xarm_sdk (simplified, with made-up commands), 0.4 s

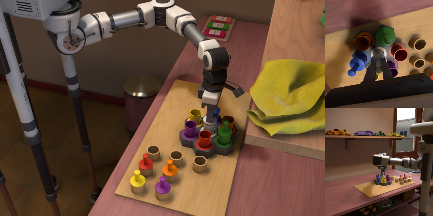R 753 -9 110, 0 0 -100, 1 -100 0, 17. Base. Camera 895 -938 888, -25 74 -62, 95 32 0
arm.set_servo_cartesian([753.0, -9.5, 110.0, 179.8, -0.1, 0.4])
arm.set_gripper_position(132)
base.move(0.0, 0.0, 0.0)

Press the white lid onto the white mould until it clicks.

arm.set_servo_cartesian([753.0, -9.3, 92.8, 179.8, -0.2, 0.3])
arm.set_gripper_position(115)
base.move(-0.1, 0.0, 0.0)
